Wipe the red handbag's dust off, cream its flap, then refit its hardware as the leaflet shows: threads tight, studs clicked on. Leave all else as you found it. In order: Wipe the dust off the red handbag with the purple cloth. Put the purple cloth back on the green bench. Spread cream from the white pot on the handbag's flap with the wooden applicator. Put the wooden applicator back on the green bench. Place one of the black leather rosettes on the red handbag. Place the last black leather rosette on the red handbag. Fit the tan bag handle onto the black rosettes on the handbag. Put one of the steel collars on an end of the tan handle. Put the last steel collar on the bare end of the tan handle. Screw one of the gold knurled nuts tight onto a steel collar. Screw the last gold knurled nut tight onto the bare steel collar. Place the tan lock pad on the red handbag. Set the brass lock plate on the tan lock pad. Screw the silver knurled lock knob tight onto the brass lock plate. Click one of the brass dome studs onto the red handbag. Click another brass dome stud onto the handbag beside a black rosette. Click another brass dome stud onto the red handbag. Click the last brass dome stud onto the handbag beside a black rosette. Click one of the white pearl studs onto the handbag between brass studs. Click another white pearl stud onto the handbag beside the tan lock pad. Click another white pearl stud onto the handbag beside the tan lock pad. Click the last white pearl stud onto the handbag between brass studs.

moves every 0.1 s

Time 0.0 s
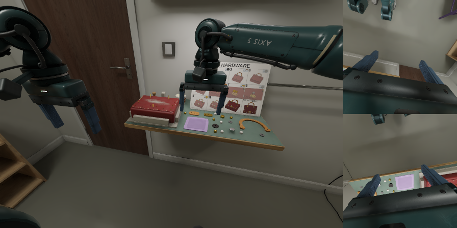C532 R522552338500600500402500518110e579508289 L436551314500600500402500519110e380504264 E511532

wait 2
L499500500
L497500500500498499500
L495500500500497498500
L493500499501496498500e496504493
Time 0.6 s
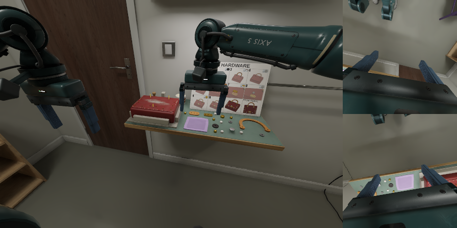C532 R522552338500600500402500518110e579508289 L435551314501600500401501517110e379506263 E511532

L492501499501496498500e495504491
L491501499500495497500e494507491
L490502499500494496500e492511491
L489502499500494496500e491513490
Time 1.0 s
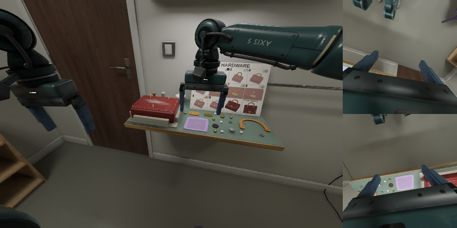C532 R522552338500600500402500518110e579508289 L431551314505600501401505511110e377509259 E511532

L489503498500494495500e491515490
L490505498500494494500e491517490
L492506498500494494500e491519491
L494507498499494493500e491521493
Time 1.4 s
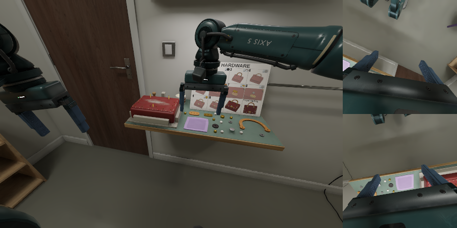C532 R522552338500600500402500518110e579508289 L427553313514599502401514501110e373516255 E511532

L495508499499495493500e492523495
L497508500499496493500
L501509500498496492500
L504510501498497492500e495526504
